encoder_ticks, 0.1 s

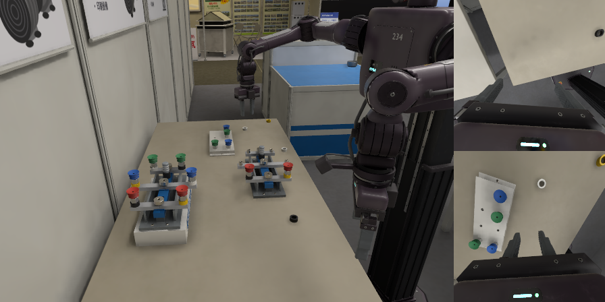R joints 108 85 -124 87 -75 3 -10, 389 -540 137, -1 1 -100, -98 -20 1, 38. L joints 124 68 -136 105 -73 8 92, 436 381 191, 0 0 -100, -52 -86 0, 110. Torso joints 814. Base. Camera 798 792 609, -20 -88 -44, -97 23 -2
3282,3018,638,3038,1195,2078,1933,38,3458,2825,503,3248,1212,2136,3098,110,814,0,0,2048

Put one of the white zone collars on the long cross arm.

3229,3011,624,2929,1260,2115,1840,38,3458,2824,503,3247,1212,2137,3098,110,814,0,0,2048
